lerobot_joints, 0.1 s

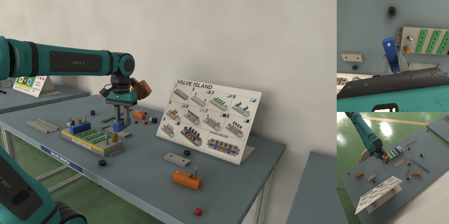R joints 12 -30 126 0 83 -16, 348 -64 138, 0 -1 -100, -7 100 -1, 25. Camera -385 -568 469, 88 37 -31, 40 -92 4
{"j1.pos": 12.2, "j2.pos": -29.8, "j3.pos": 126.3, "j4.pos": -0.4, "j5.pos": 83.5, "j6.pos": -16.1, "grip.pos": 23}

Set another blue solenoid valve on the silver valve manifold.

{"j1.pos": -0.4, "j2.pos": -30.3, "j3.pos": 126.6, "j4.pos": 0.2, "j5.pos": 83.7, "j6.pos": 5.9, "grip.pos": 12}
